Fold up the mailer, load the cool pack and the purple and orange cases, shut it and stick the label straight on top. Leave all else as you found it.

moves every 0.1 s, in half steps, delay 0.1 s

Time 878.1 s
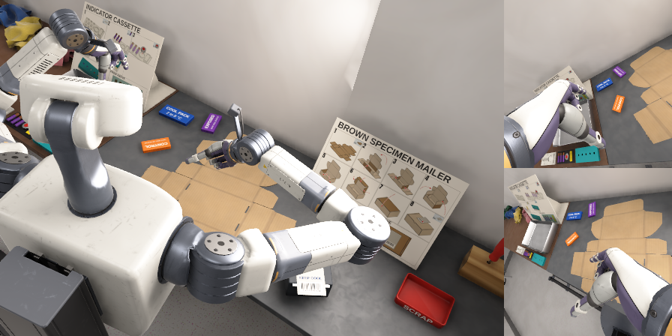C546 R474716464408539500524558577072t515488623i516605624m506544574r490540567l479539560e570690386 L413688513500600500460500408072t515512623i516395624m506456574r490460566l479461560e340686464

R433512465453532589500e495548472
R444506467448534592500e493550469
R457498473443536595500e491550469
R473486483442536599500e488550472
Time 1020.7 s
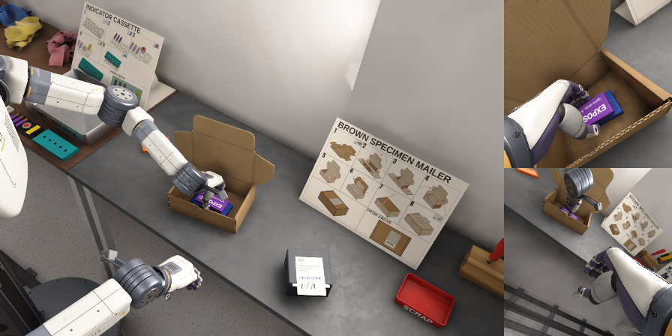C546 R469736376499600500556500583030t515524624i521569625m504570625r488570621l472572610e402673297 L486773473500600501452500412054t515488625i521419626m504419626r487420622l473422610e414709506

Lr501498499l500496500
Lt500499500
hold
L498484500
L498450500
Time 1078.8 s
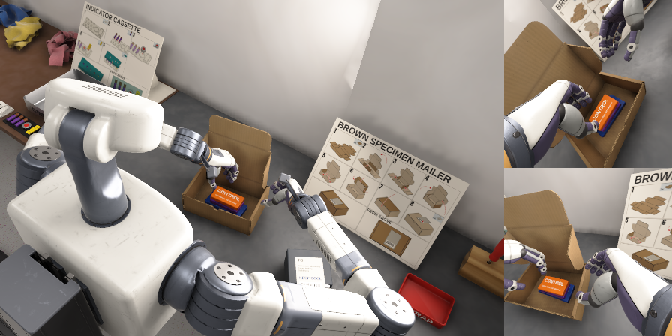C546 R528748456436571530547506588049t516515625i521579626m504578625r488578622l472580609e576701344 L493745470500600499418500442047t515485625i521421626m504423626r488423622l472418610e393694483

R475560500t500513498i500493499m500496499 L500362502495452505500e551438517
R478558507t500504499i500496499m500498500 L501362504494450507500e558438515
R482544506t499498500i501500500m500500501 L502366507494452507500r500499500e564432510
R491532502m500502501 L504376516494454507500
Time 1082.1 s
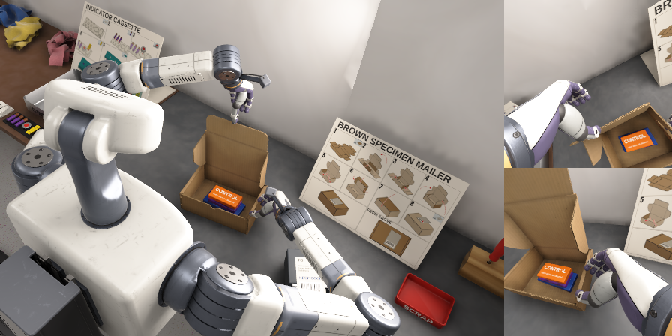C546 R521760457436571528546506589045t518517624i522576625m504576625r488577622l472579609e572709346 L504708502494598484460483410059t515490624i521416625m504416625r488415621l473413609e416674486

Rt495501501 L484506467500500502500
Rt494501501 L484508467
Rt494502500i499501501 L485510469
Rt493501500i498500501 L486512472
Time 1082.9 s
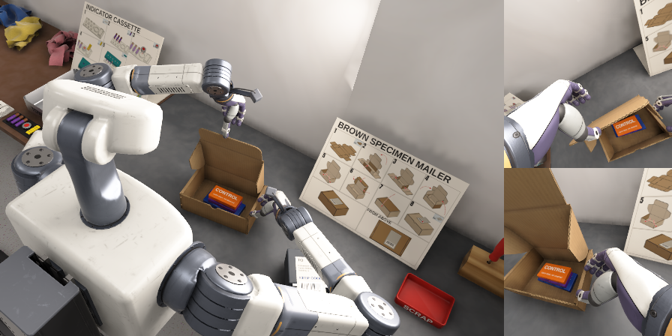C546 R521760457436571528546506589044t516517625i521576626m504576625r488577622l472579609e572709346 L499710490493598484461482410063t514495624i521416625m504416625r488415621l473413609e411676487

Rt493501500i499501500 L500548502t501493501
Rt493501500 L498552500t501487501
L497556497t501481501
Rt492500500 L497556497t502477500
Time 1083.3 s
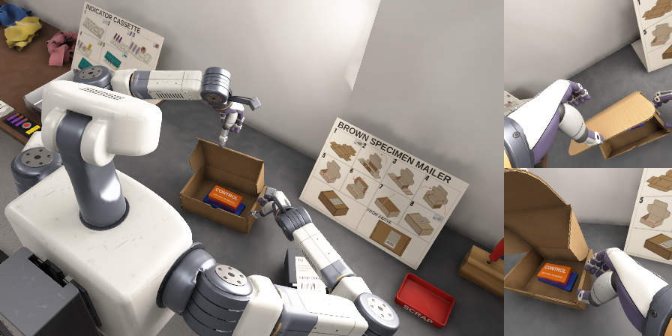C546 R521760457436571528546506589044t516518624i521577626m504576625r488577622l472579609e572709346 L498716487492598482461481410073t514504624i521416625m504416625r488415621l473413609e411678487

L497550497t501479500
Rt492501499i499501500 L502546507t501484499
L506542516
L508532518
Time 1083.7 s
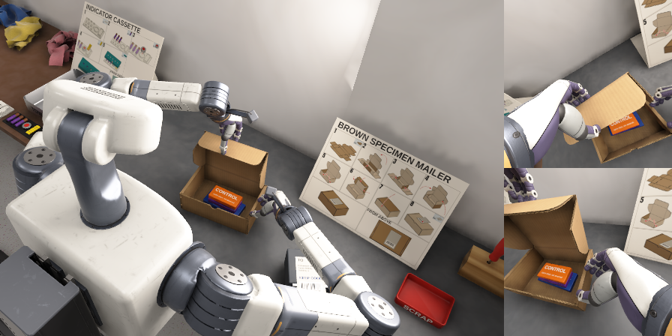C546 R521760457435571528546507589044t516518625i521576625m504576625r488577622l472579609e572709346 L497725487493598483461482410058t515488624i521415625m504415625r488415621l473413609e409683486

Lt501492500
Rt491501499i499501500
Lt501494500m499501501
Lt500495500i500502501
L502510507t500487499i500507500m500503500r500506500l500505500
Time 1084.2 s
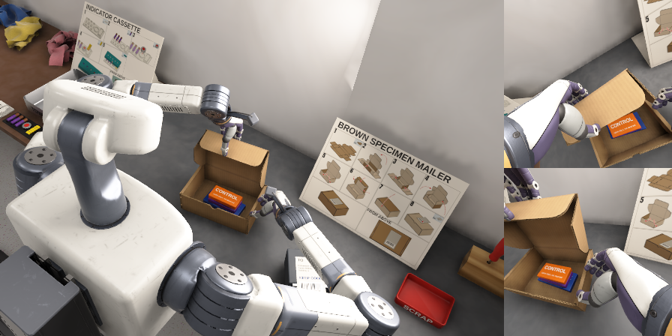C546 R521760457436571528546507589044t516517624i521576625m504576625r488577622l472579609e572709346 L498727488493598484461482410057t515487624i521415625m504415625r488415621l473413609e409684486

Rt491502500 L505516512t501477496i500513499m501507499
L505516512498500501500t502467492i499518498m501509498
L504510507i499516499
L497508495502500499500t502465491i499516498m500508499l500502500
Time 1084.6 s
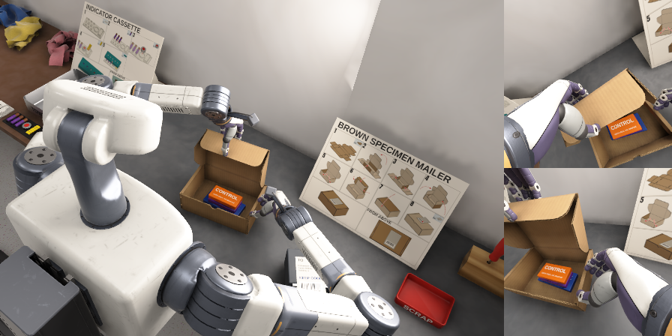C546 R521760457435571528546507589044t516517624i521576625m504576625r488577622l472579609e572709346 L498728489493598484461482410054t515486625i521418625m504417625r488417621l473418609e409685486

L489510477516500494500t502466491
L485514463528500488500i500517498l500501500
Rt490502499i500502501 L482518458532500487500l500501500e484510498
L482522458533500485500
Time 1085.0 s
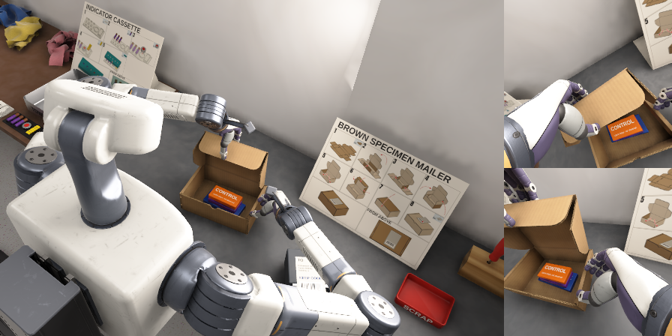C546 R521760457435571528546507589044t516517625i521576625m504576625r488577622l472579609e572709347 L497729486498600495460494409053t515486625i521418625m504417625r488417621l473418609e407686486

L482524458533500485500
L481528460533500485500
L483530463532500487500
L485534463532500487500
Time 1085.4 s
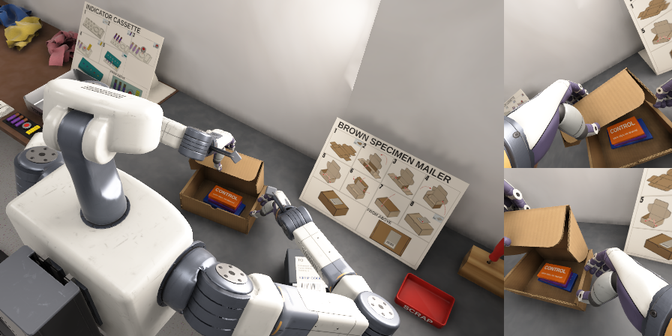C546 R521760457435571528546507589044t516517625i521576626m504576625r488577622l472579609e572709346 L493732478508598519461521410053t516485625i521418625m504417625r488417621l473418609e405690485

L485538463533500485500e519536488
L486540466533500485500e524536487
Rt490502498 L487542468533500485500
L489546470530500487500
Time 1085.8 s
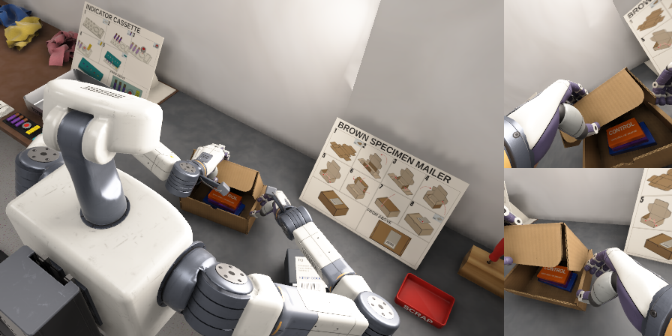C546 R521760457435571528546507589044t515518625i521576626m504576625r488577622l472579609e572709347 L490737471519589542465546419052t516484624i521417625m504417625r488417621l473418609e408697483

Ri499502500 L490548475525500490500
Rt490502499 L492546482518500492500
L495546486512500495500e504546476
L498546491509500496500e490552475
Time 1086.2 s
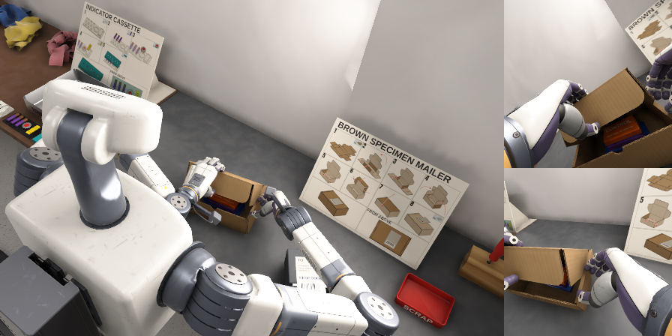C546 R521760457436571528546507588044t515517624i521576626m504576625r488577622l472579609e572709346 L488744466526577559470564430053t516485625i521417625m504417625r488417621l473418609e412705479

Rt490501500 L499548496506500500500e482554473
Ri500501500 L502540500504500501500e484540480
hold
L504518509
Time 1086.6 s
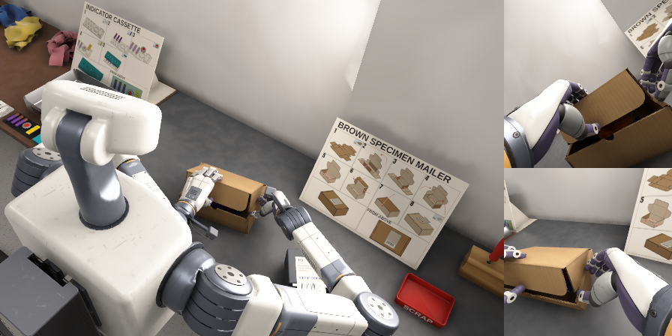C546 R521760457435571528546507589043t515519624i521577626m504576625r488577622l472579609e572709347 L487749463528571565472571435055t516486625i521416625m504416625r488416621l473418609e410714474

hold
Rt489499499i499500500
Ri500499500
hold
Rt489499499 L507518512
Rt489499499 L507524514e485512492
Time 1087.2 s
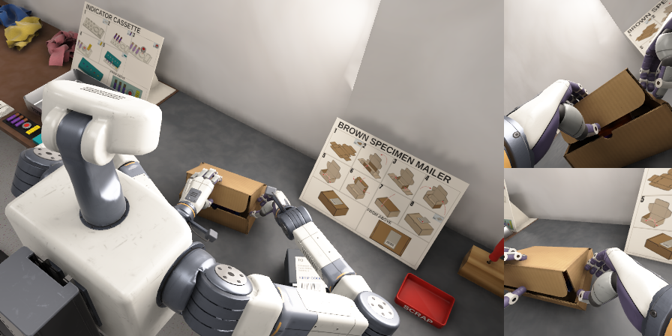C546 R521760457435571528546507589044t515518624i521577625m504576625r488577622l472579609e572709347 L487750463529570565472571436055t516486625i521416625m504416625r488416621l473418609e410715474

Rt489498499 L507530514e480520489
Ri499499500 L507532514493500502500e483520487
L507528514e489510493
Rt504500501i498498500 Lt503468491i500519498m500512499l500502500e495504497
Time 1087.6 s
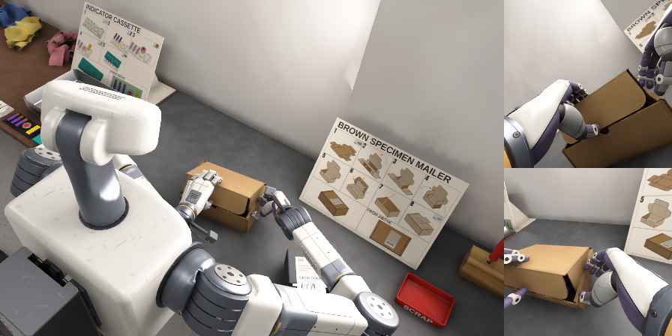C546 R521760457436571528546507589045t507517624i522577625m504576625r488577622l472579609e572709347 L487753464529570565472571436047t514481624i521419625m504417625r488417622l473419609e408718472

Rt509500501 Lt501490498i500515497m500508499r500503500l500501500
Rt509501501 Lt501497501i500514498
Lt500502502i500510499m500503500
Ri497499500 Lt500504501i500503500m500499501
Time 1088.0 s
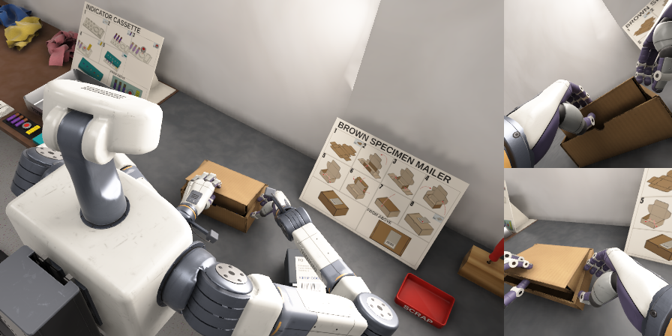C546 R521760457436571529546505589045t513517624i522576625m504576625r488577622l472579609e572710346 L487755465528572564472570434021t515465622i521430625m504428624r488422621l473420609e407719472

Li500498500
hold
hold
Ri497499501 Lr500501500
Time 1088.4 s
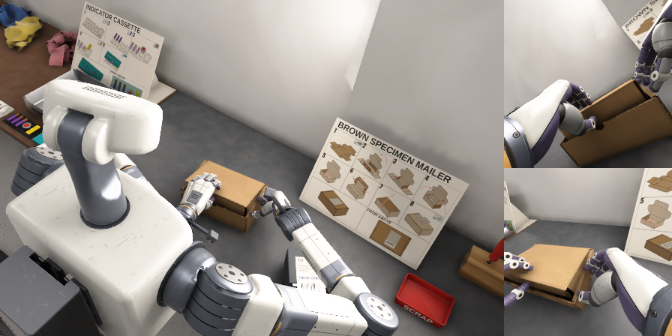C546 R521760457436571529546505589044t514517625i522577625m504576625r488577622l472579609e572710346 L487755464528572563471569434027t514471623i521430625m504427625r488423621l473420609e407719472

L504502507
Ri496499501 L502498507490502506500e484498500
L500496508481504510500
L500498508484504508500e475496502
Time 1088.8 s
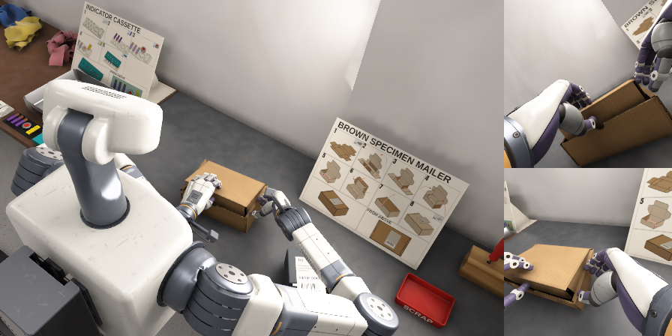C546 R521760457436571529546505589044t514517625i521576626m504576625r488577622l472579609e571710346 L487755464527574561470567432027t514471623i521430625m504427625r488424621l473420609e406719472

hold
Ri497500500 Lt500497500i500501500
Ri497500499
R501502502500500500500 L501502502m500501500
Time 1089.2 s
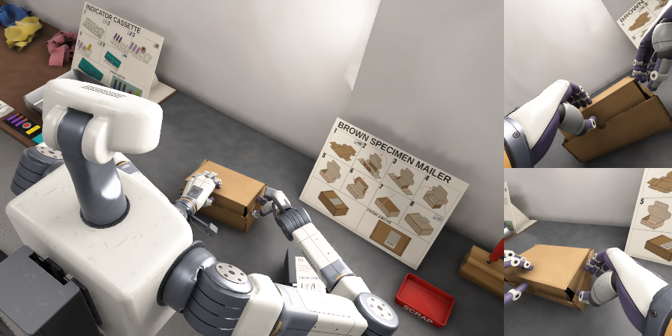C546 R521760457436571529546505589044t514517625i521576626m504576625r488577622l472579609e571710346 L487754464526579555467561428028t515471623i521429625m504427625r488424621l473420609e403718472

hold
Li500502500
Li500503500m500501500
Ri501501500
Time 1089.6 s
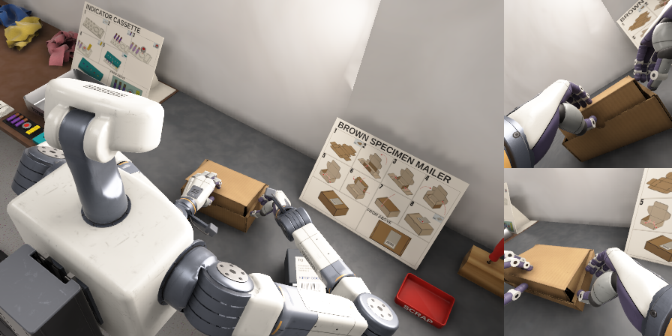C546 R521760458436571530546504589044t514517625i518576625m504576625r488577622l472579609e571710346 L487754464526579555467561428026t515470623i521429625m504428625r488424621l473420609e403718472

R498506500496500501500 L501502502498500501500t501497500m500501500
R497516497494500500500 L502502507496502501500m500501500
R502510492494502500500i502500501 L500500506488504505500t501499500i500502500
R514492487494508500500i502500501 L498498508476504513500t501499500i500501500
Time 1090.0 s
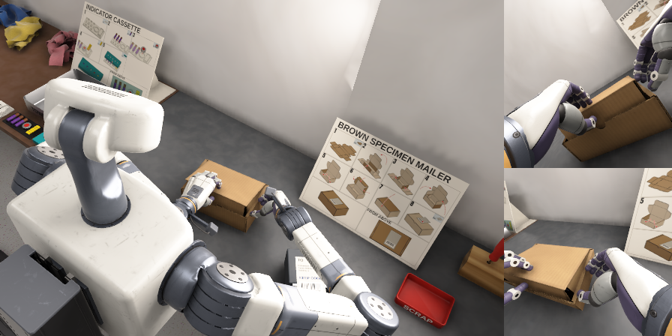C546 R521760457436571529546506589044t514517625i519576625m504576625r488577622l472579609e571710346 L487754464525580554466560427026t515470624i521430625m504429625r488424621l473420609e402718472

R532478479499508496500 L499496506469504517500t500501500i501500500m500499500
R556472465506506485500 L499498504467504516500i500499500e488474516
R575482447510500478500 L498500500467502516500
R586486437511498472500 L500500500467500516500t500505500m500502500r500505500l500507500
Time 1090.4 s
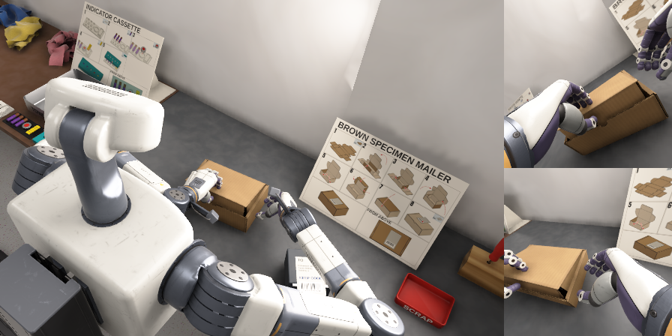C546 R527757453440574531550504586044t515517625i521576626m504576625r488577622l472579609e573707340 L487754465519591538459542419027t515471624i521430625m504428625r488424621l473420609e399714475

R589490434512496470500 L499502496467500516500
R589490434514496470500 L497504495465500518500m500503500
R588492436514494470500 L496508493465500518500m500503500r500502500e500484508
R589492434514494470500 L494510490469500515500m500503500e500486506
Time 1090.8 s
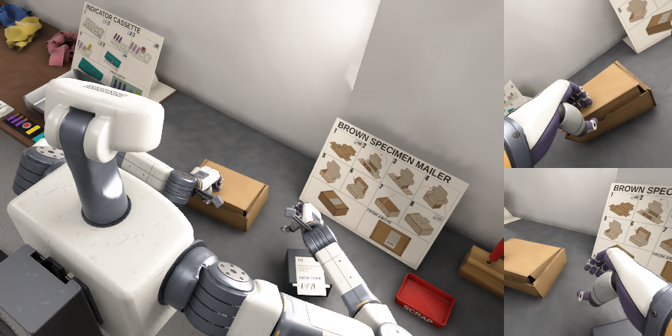C546 R545755441455582537548487587044t515517625i521576626m504576625r488577622l472579609e575699324 L486755463508598515456517412032t515476624i521429625m504428625r488428621l473427609e399711476

R589492434512496470500 L494518490479500511500
R589492434512496470500 L496526493
R586492435512496470500 L498532493
R583492438513496472500 L497532495
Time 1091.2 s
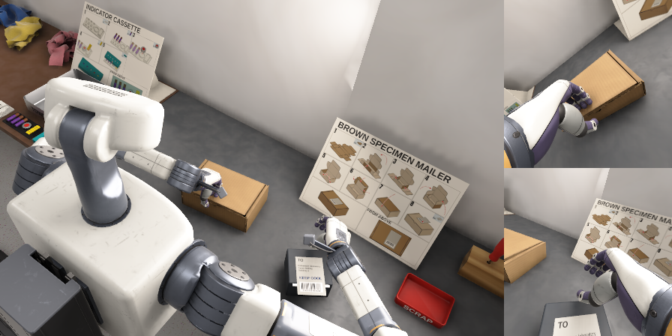C546 R564753428472586543540470586044t514517625i521576626m504576625r488577622l472579609e574690309 L485758461500600500455500411031t515476624i521429625m504431625r488429621l473427609e399710477

R579494441511496474500 L497526495m500499500
R573496446510496476500 L497526495i501500501
R572496450510498476500 L497524495m500498501
R575498449510498476500 L497524495m500498501
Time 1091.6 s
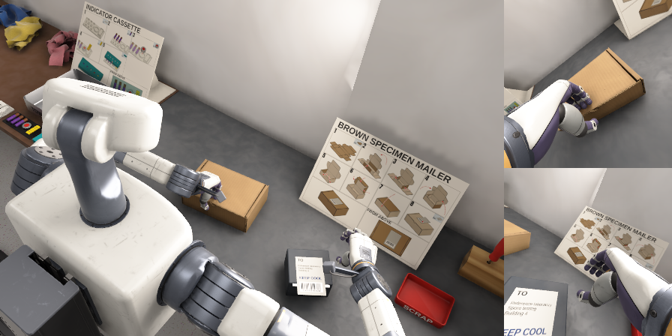C546 R580751416487586550530456584044t514517625i521576626m504576625r488577622l472579609e571686299 L485760461502600502455502411031t515476624i520429625m504431625r488429621l473427609e398711476

R583496442511496472500 Lm500497501
R590494438514496470500
R590496438514496470500
R569498453510498478500 Li501501501
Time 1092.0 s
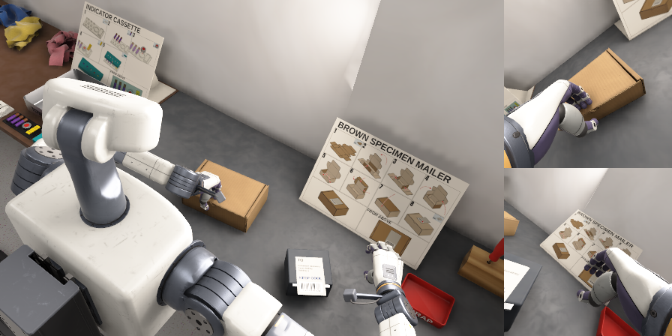C546 R597750404501582557518444581044t514517625i521576626m504576625r488577622l472579609e567685292 L485760461502600502455503411031t515476624i521429625m504431625r488429621l473427609e398711476

R536500478 Lm500497501
hold
hold
hold
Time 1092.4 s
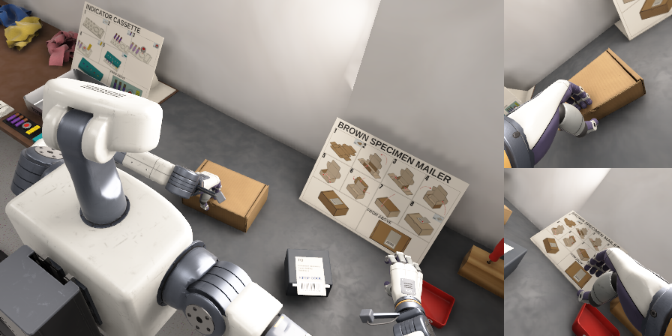C546 R606749398509579561512439578044t515517625i521576626m504576625r488577622l472579609e566684291 L485760461502600502456503410031t515476624i521429625m504430625r488429621l473427609e398711476

Li502501501m499497501
hold
R503504505
hold
Li501501501m500498501
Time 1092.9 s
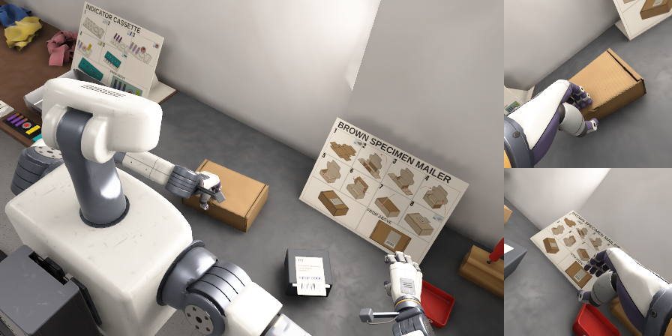C546 R606749398509579560512439578044t514517625i521576626m504576625r488577622l472579609e566684291 L484760461502600502456503410032t515476624i521430625m504429625r488429621l473427609e398711476

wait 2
Li501501501
Rt501496501i499505501m500495498r500499499
Rt500487501i497515501m500482487r500484493l501494500
Rt500477500i495524499m501470468r501467474l504473490
Rt500475498i495523497m502475459r502467456l507460468 Li501501500m501499501
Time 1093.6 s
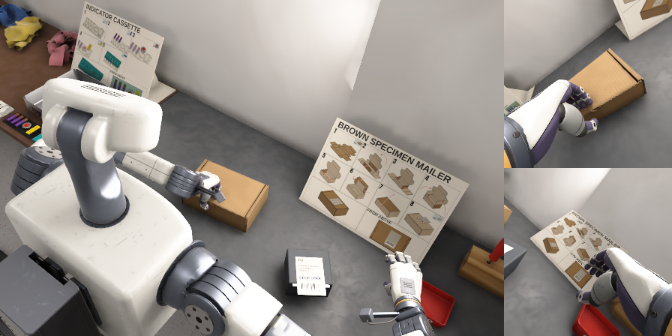C546 R606749398509579560512439578048t515513625i520582627m504569622r488573620l472578609e566684291 L484760461502600503456503410032t515476624i521430626m504429626r488429621l473427609e398711476

Rm502486467r502481454l506469454
Rm501496480r501494474l502489464
Rr501500489l500499483 Lm500500501
Rm500500496r500501496
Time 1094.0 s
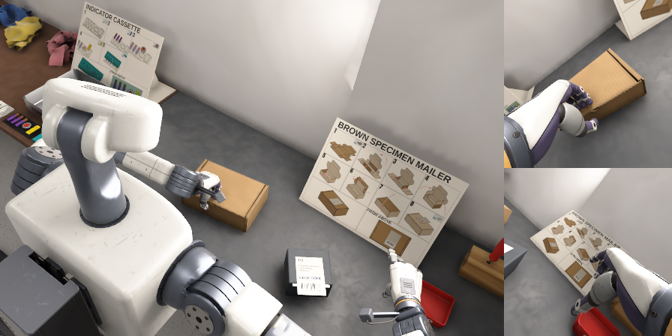C546 R606749398509579560512439578070t515489623i516605624m506544579r490540570l479538566e566684291 L484760461502600503456503410032t515476624i522430626m504429625r488429621l473427609e398711476

Rl500500498
Rm500500499r500500498l501500498 Li500501500
Li499500500
Rl500500498 Li499500500
R496504499502498499500t500512501i499486501 L498522493i500499500
R474508489509496498500t500516501i499483498e498492493 L497514495m501500501
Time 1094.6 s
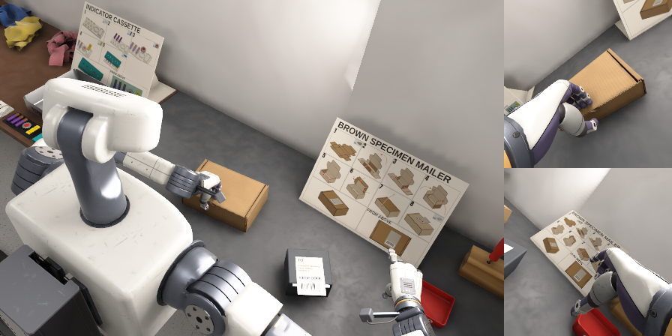C546 R606749398509579560512439578071t515488623i515605624m506543574r490540566l479539561e566684291 L485760461502600503456503410031t515476624i521430625m503429625r488429621l473427609e398711476

R451514482515494500500t500514499i500485496e493488486 L497506495
R438514474516494500500t500510493i501486483e490492483 L499496496
R437514472519494499500t500511486i501488485e484502480 L500482500495502503500i500501500
R437514472519494499500t501510485i501490489 L501454511498506501500m500502500
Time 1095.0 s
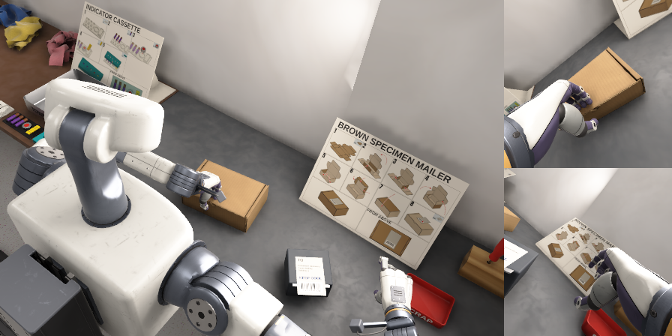C546 R598751395507574567509433573044t515505623i515584619m506543574r490540566l478539560e565682289 L484759460500600501455501411033t515476624i521429625m504428626r488429621l473427609e398711476

R437512472519494499500t501511488i501490497 L498438526498516500500m500501499e476452521
R436512474519494499500t502512494i501494499 L488448538500536500500
R436514474519494499500t501510498i501495500 L477470550500554500500
R436514474519494499500t500504499i500497500 L470484554500564500500
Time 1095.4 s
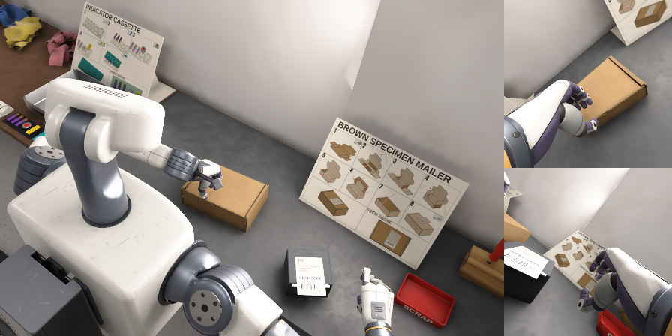C546 R585754390505565576505424564023t516519607i517571608m506543574r490540566l478539560e561685284 L484750465500600500445500417031t515476624i521430625m504430625r488429621l473427609e394703479

R437514472519494499500 L469488556498568500500
R436514474519492499500t500499500 L469488556498570500500
R442516477516492500500t500502500 L469488556499568498500
R450518487512494501500t500501500i500497499 L471490557500568498500
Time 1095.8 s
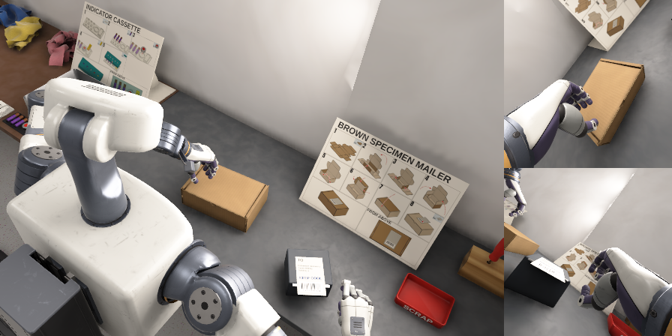C546 R572756385503554584502416554017t517524606i517568608m506543574r490540566l478539560e555692280 L477747475499600499413498450031t515476624i521430625m504430625r488429621l473427609e375692479

R457518499510496500500t500501500i500499500 L471490559500566498500
R464520512t501503499i501496499m500500499r500500499l500500499 L471488559500566498500
R470522519t501501500i500501500m500501500r500501500 L472488553499560498500
R472522522 L483492533499540498500
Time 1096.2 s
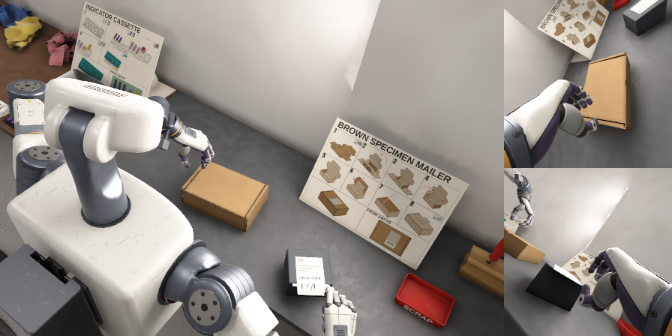C546 R563759384501547588500412547014t517526606i517566607m506543574r490540566l478539560e550699278 L471745487499600500400499494031t515476624i521430625m504430625r488429621l473427609e367684477

R474520522m500500501r500500501l501500500 Le503492503
R482514514
hold
hold
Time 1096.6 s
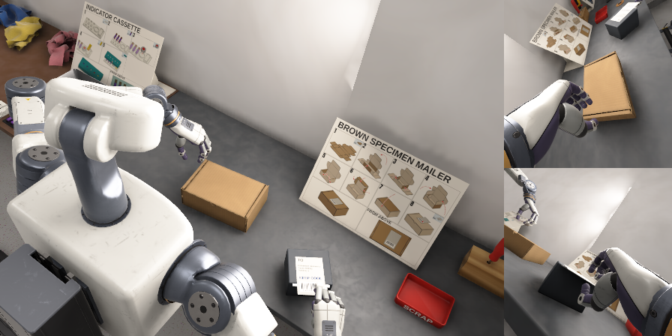C546 R558763388500547588500412547014t518526606i517567607m506544575r490540566l479539559e547705279 L469743491500600499401500511031t515476624i521430625m504430625r488429621l473427609e367683478

hold
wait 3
R499498498 L499500498
hold
hold
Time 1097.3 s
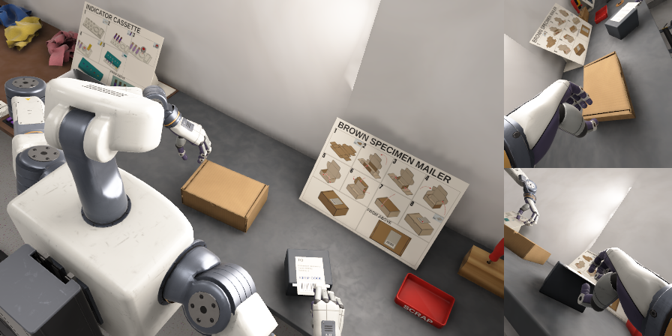C546 R558763388500548588500412548014t518526606i517567607m506544575r490540566l479539559e547705279 L469743491500600499401500511031t515476624i521430625m504430625r488429621l473427609e367683477

hold
R501502511
R500504523
R500506531502502500500
R500504531
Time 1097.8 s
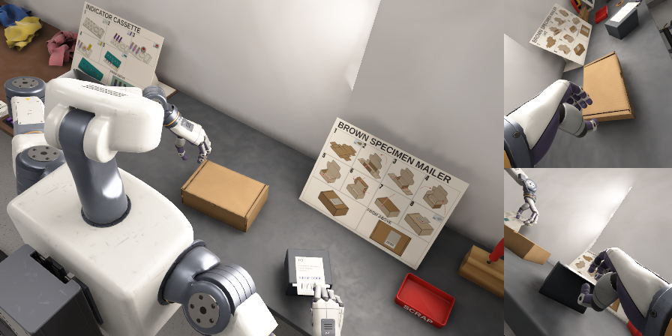C546 R558763390500548588500412548014t518526606i517567607m506544575r490540566l479539559e547706280 L469743490500600499401500511031t515476624i521430625m504430625r488429621l473427609e367683477

R501504519
hold
R500500500
hold
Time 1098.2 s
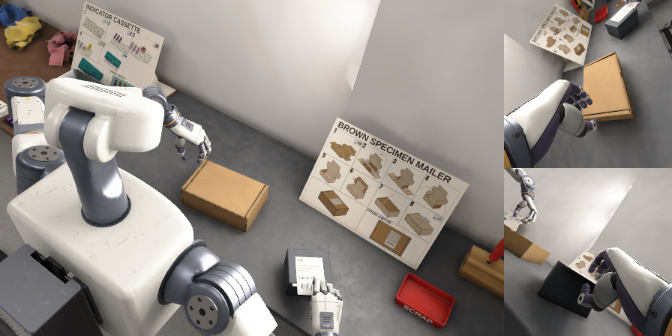C546 R558764394501547588501412547014t518526606i517567607m506544575r490540566l479539559e546710281 L469744491500600499401500511031t515476624i521430625m504430625r488429621l473427609e367683477

hold
hold
Rt500505500i500495500
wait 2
Rt500502500i501495500
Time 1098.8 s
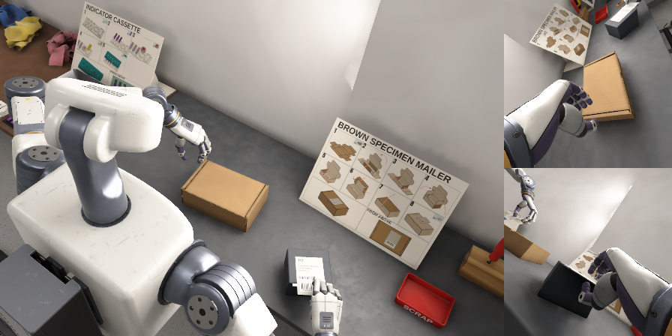C546 R558763394501547588501412547008t518530606i518563608m506543574r490540566l479539559e546710281 L469744490500600499401500511031t515476624i521430625m504430625r488429621l473427609e367683477

Rt500501500i501495500
Rt500502500
Rt500503500i500495500
Rt500504500i500495500
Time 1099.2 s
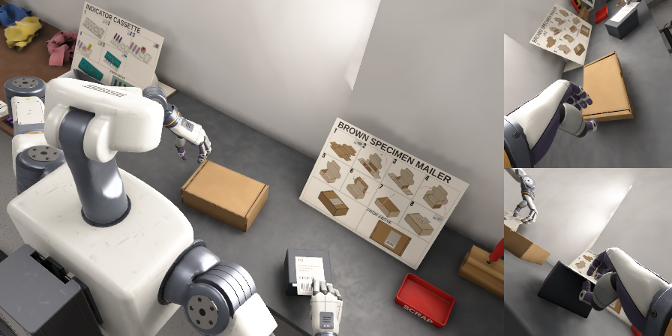C546 R558763394501547588501412547004t518532606i519558608m506543574r490540566l479539559e546710281 L469744491500600499401500511031t515476624i521430625m504430625r488429621l473427609e367683477

Ri500495500
Rt500503500i501495500
Rt500503500
Rt500503500i500499500
